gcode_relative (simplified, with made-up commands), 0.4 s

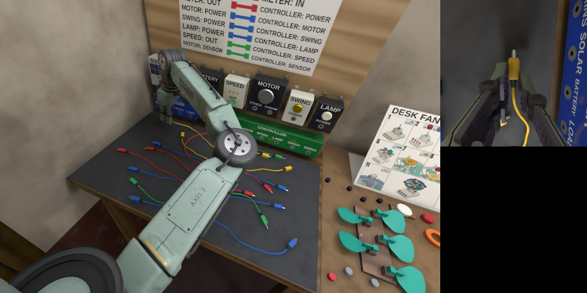R 801 258 58, 8 23 -97, 100 2 9, 12. Base. Camera 252 -149 523, 70 22 -68, 37 -93 8

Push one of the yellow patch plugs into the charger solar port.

G91 G1 X-5.0 Y12.8 Z19.8 A0.1 B1.6 C-29.7 S0.0
